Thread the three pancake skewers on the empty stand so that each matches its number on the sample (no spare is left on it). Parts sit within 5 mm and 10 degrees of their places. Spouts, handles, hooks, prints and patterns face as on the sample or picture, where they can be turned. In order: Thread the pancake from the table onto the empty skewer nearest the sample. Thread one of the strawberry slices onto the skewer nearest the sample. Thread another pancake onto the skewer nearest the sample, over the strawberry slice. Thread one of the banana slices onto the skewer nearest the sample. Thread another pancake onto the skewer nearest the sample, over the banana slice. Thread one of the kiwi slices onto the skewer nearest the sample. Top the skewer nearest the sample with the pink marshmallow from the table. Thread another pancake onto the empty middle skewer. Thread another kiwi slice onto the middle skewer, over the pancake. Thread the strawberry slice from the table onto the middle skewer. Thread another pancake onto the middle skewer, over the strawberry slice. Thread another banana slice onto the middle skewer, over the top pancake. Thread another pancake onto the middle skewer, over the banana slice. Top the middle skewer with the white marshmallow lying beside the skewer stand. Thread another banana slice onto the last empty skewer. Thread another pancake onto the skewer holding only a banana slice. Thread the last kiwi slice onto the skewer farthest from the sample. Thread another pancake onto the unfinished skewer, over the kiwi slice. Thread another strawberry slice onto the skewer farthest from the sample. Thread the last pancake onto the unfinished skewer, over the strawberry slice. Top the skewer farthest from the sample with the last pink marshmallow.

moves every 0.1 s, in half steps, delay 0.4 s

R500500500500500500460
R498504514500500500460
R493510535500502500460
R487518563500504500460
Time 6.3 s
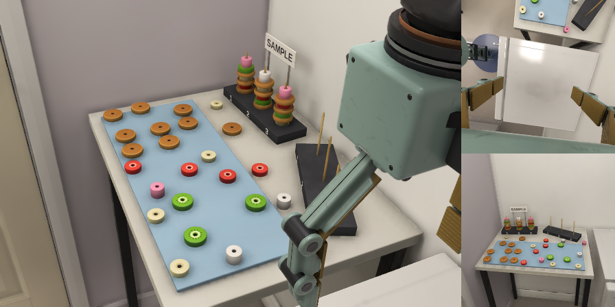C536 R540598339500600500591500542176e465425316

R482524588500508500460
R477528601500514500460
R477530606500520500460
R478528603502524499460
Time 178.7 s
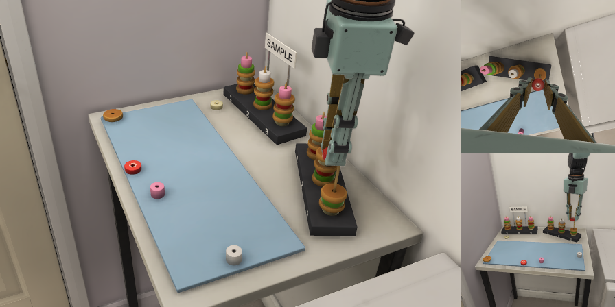C536 R549622431499600501500501400035e481462372

hold
R497510499
R497520499
R499524498
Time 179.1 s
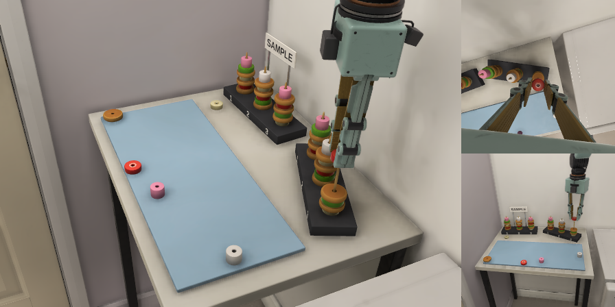C536 R551622430500600500500500400035e482462371

R500520500500500500508
R500512500
hold
hold
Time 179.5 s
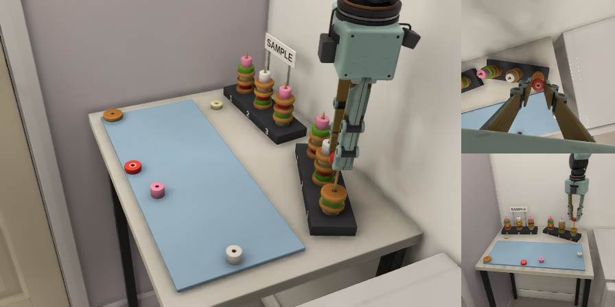C536 R551624430500600500500500400035e482463372

R500494500
R500478500
R500460500500500500473
R500464500
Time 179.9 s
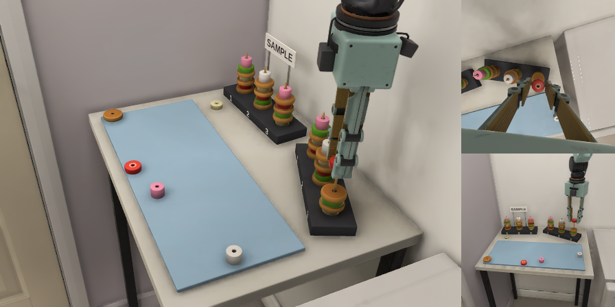C536 R551627430500600500500500400043e483464373

R501480502
hold
hold
hold
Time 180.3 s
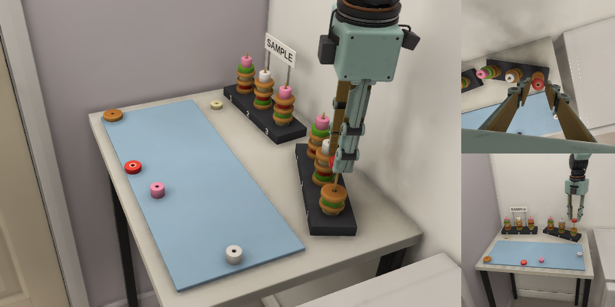C536 R551622430500600500500500400043e481462372

hold
hold
hold
R500514500
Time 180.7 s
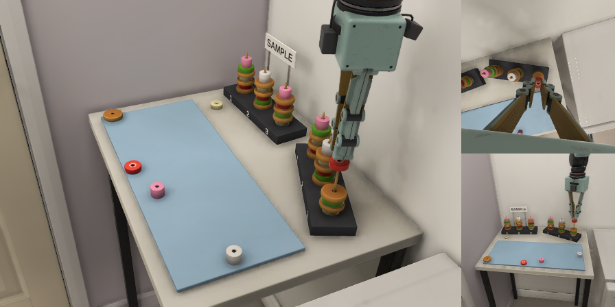C536 R551620430500600500500500400016e480461371

R500528500
R500546500
R500556500
R499562498
R499562498
R499544498
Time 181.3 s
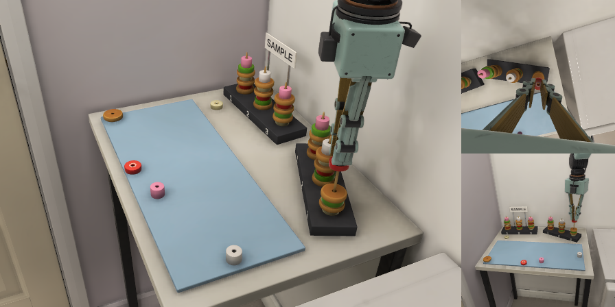C536 R551624430500600500500500400016e481462372

R500530500
hold
R500504500
hold
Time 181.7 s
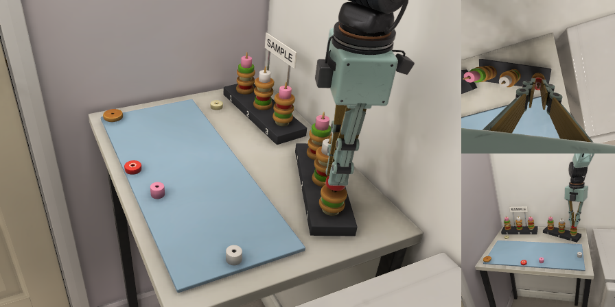C536 R551635430500600500500500400016e485468375

hold
R482490500
R460482500
R431480510500498500500
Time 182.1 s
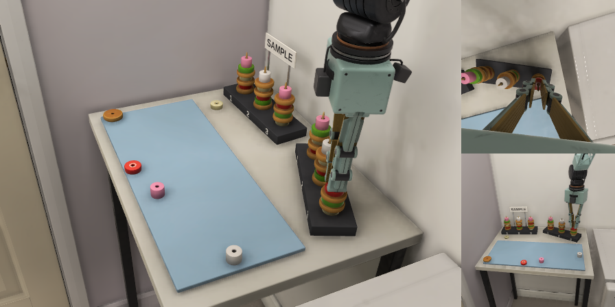C536 R551638430500600500500500400016e486470376

R414492521500494500540
R407502538499488498540
R407504551499480498540
R413508562499476498540
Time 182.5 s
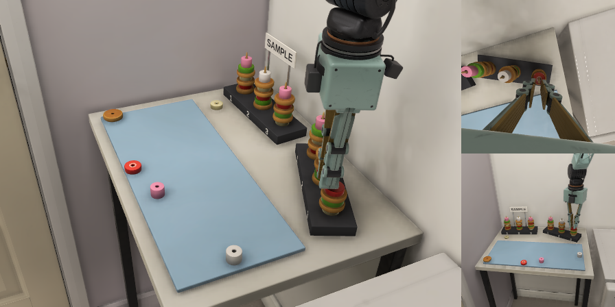C536 R547636430500600500500500400016e484467376

R414510566500476500529
R413510568500476500500
R416510569500474500500
R415510567502474499500
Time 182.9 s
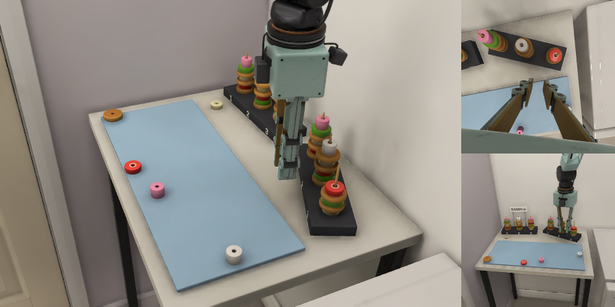C536 R526636439503600501511500401037e472462381

R415510567502474499500
R414510566502474499500
R413512568504474498500
R415512567504476500500
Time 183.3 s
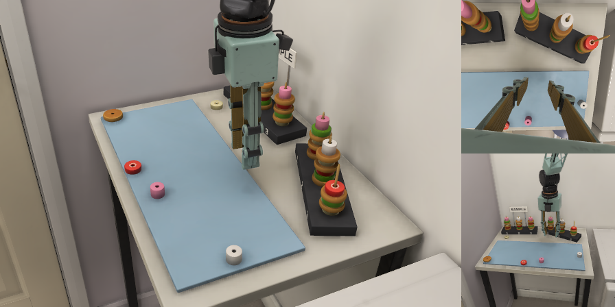C536 R508638453504600500529499404059e461462391

R415512567504476500500
R415512567503474501500
R415510567502474499500
R415510567504474500500
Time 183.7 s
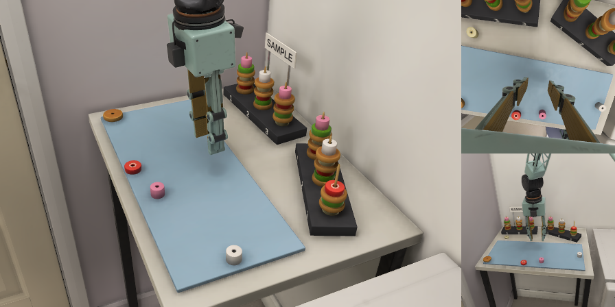C536 R490640467506600502547499412059e449463400

R414510566504476500500
R415510567504476500500
R414512570504474500500
R415512567504474500500
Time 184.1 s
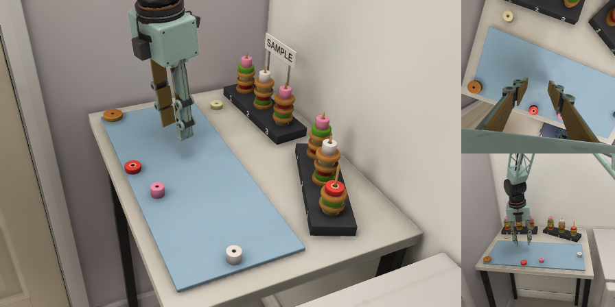C536 R472642482507600504562498422059e437466409

R416510565506476499500
R416510565504478500500
R420512563504482500500
R433508554503488501500
